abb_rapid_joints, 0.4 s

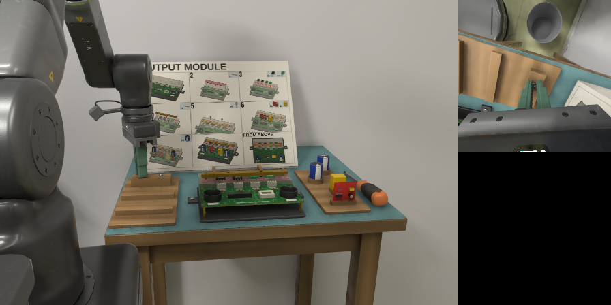R joints 7 49 91 0 40 -115, 536 -126 42, 0 0 -100, 95 30 0, 7. Torso joints 455. Base. Camera -345 -162 360, 94 -18 -30, -19 -98 0
MoveAbsJ [7.2,49.1,90.9,0.1,39.8,-114.7], vmax, fine, tool0;
g_MoveTo 7.4;
Set_torso [454.6];
Set_base [0.0,0.0,0.0];

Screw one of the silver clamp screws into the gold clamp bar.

MoveAbsJ [7.7,43.6,90.4,0.1,45.8,-114.7], vmax, fine, tool0;
g_MoveTo 0.0;
Set_base [-0.1,0.2,0.0];
